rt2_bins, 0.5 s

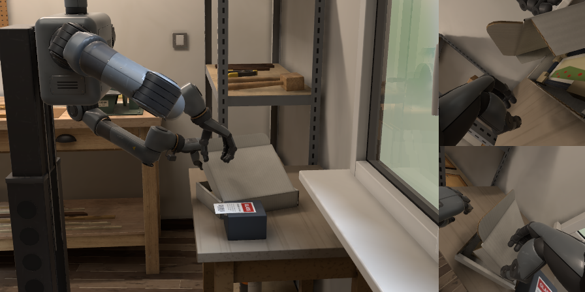R 452 9 170, -7 -3 -100, 94 33 -7, 42, tips 17 17 124, 26 76 125, 6 76 125, -15 76 121. L 437 200 84, 42 32 -85, -85 -20 -50, 27, tips 17 -25 124, 26 -69 124, 6 -68 125, -15 -69 121. Base. Camera 446 -1736 699, 1 96 -27, 100 -1 0

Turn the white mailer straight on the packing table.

0 128 127 140 128 128 128 143 128 128 128 128 128 128 128 128 128 128 128 128 134 130 127 127 131 110 175 128 129 128 128 127 128 128 126 128 128 127 128 128 128 128
